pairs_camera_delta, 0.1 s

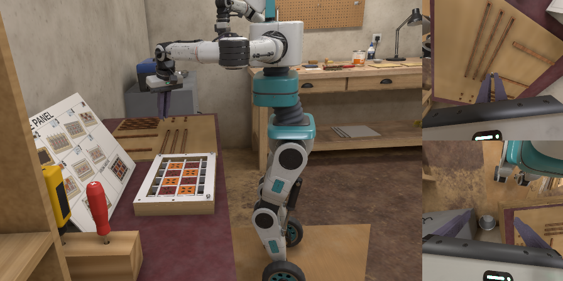R 71 -436 1637, 5 94 35, -23 35 -91, 128. L -188 -100 1241, -13 79 59, -83 24 -51, 10. Base. Camera 450, -5 -94 -35

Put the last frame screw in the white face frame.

R: position x=+0 y=+0 z=+0 rotation rx=+0.1 ry=+0.0 rz=+0.0 | L: position x=+0 y=+25 z=-50 rotation rx=-0.7 ry=-8.4 rz=-3.3 grip=-10 | base forward=+0 left=+0 turn_left=+0.0
